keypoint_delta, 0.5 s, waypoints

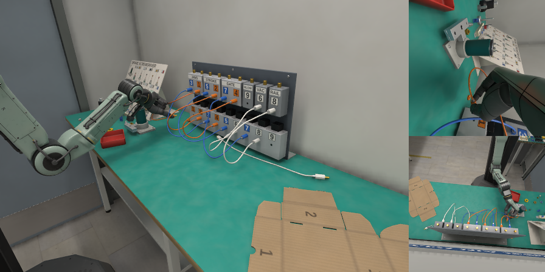R -181 361 1058, 70 64 30, -40 0 92, 1, tips 18 42 148, 22 69 150, 8 54 76, -14 52 67. Base. Camera 1194, -2 41 91, 100 5 0

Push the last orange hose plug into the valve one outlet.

R580512496478501544475501532t503514497i501486496m500500500r500500500 B500500500
